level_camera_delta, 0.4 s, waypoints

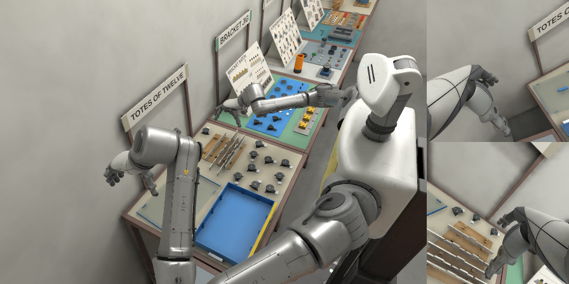R 41 955 1116, -6 100 4, -87 -7 49, 104, tips 9 -10 133, 26 112 135, 6 113 135, -10 43 72. L -228 642 503, 0 100 0, 91 0 -41, 104, tips 9 10 133, 25 -112 135, 6 -113 135, -11 -113 131. Base. Camera 1133, -2 70 71, 100 3 0

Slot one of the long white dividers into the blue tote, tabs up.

R500514499500500500493t501507501i500494501m500495500r500499501 L500500500500500500500 B500501500
